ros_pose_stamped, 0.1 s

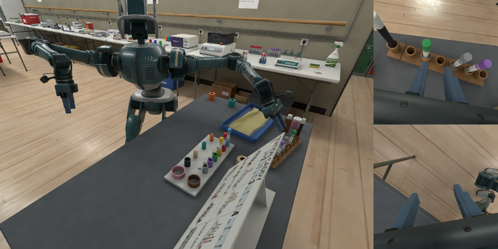R 427 -243 913, 18 0 -98, -92 -35 -17, 60. L 379 744 856, 37 52 -77, 81 -59 -1, 27. Base. Camera 1140 371 1333, -83 -8 -55, -10 99 1
right_pose: {position: {x: 0.4275, y: -0.2431, z: 0.9133}, orientation: {x: -0.818, y: 0.568, z: -0.072, w: 0.052}}
right_gripper: {position: 0.0601}
left_pose: {position: {x: 0.3788, y: 0.7435, z: 0.8563}, orientation: {x: -0.839, y: -0.423, z: -0.303, w: 0.159}}
left_gripper: {position: 0.0273}
base: {forward: 0.0000, left: 0.0000, turn_left: 0.000}

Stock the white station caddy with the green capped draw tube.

right_pose: {position: {x: 0.4275, y: -0.2431, z: 0.9134}, orientation: {x: -0.818, y: 0.568, z: -0.072, w: 0.052}}
left_pose: {position: {x: 0.3738, y: 0.7595, z: 0.8482}, orientation: {x: -0.839, y: -0.423, z: -0.304, w: 0.159}}
